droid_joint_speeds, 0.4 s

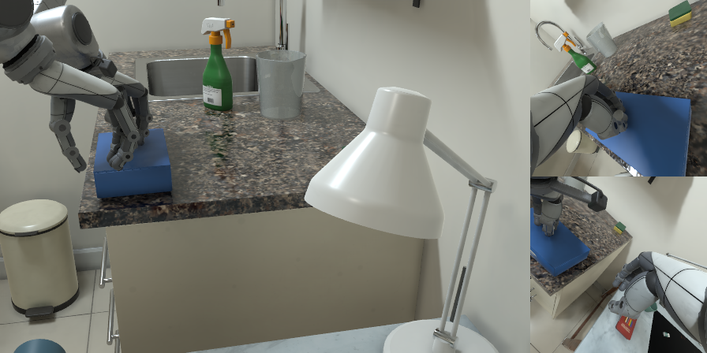R joints 58 82 -29 108 -91 77 -161, 556 -299 135, 0 1 -100, 93 38 0, 29, tips 15 28 134, 25 73 136, 7 73 135, -11 73 131. L joints 121 25 -97 107 101 -96 154, 559 -46 72, 0 1 -100, -56 -83 -1, 15, tips 16 -36 133, 25 -66 135, 6 -66 135, -11 -61 131. Torso joints 598. Base. Camera 742 -1054 432, 6 91 -40, 100 -6 0

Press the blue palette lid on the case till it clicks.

[0.00, 0.00, 0.00, 0.00, 0.00, 0.00, 0.00, 0.72, 0.000, 0.000, 0.000, 0.000, 0.000, 0.000, 0.000, 0.000, 0.000, 0.000, 0.000, 0.000, -0.02, -0.01, -0.01, 0.00, -0.02, 0.01, 0.01, 1.00, 0.000, 0.000, 0.000, 0.000, 0.000, 0.000, 0.000, 0.000, 0.000, 0.000, 0.000, 0.000, 0.000, 0.000, 0.000, 0.000]
